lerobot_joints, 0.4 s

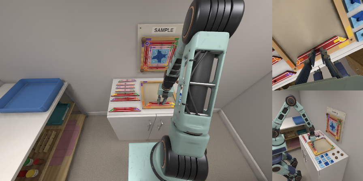R joints 9 34 -2 123 4 22 1, 421 -73 840, 0 0 -100, -25 -97 0, 21. Torso joints 378. Base. Camera -4 133 1509, 63 -1 -77, -2 -100 0
{"j1.pos": 8.7, "j2.pos": 34.4, "j3.pos": -2.3, "j4.pos": 123.1, "j5.pos": 3.7, "j6.pos": 22.5, "j7.pos": 0.7, "grip.pos": 16, "t1.pos": 377.7, "forward.pos": 0.0, "left.pos": 0.0, "turn_left.pos": 0.0}

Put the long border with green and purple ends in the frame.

{"j1.pos": 3.7, "j2.pos": 29.6, "j3.pos": -4.2, "j4.pos": 124.7, "j5.pos": 5.0, "j6.pos": 25.6, "j7.pos": 7.4, "grip.pos": 21, "t1.pos": 377.7, "forward.pos": 0.0, "left.pos": 0.0, "turn_left.pos": 0.0}
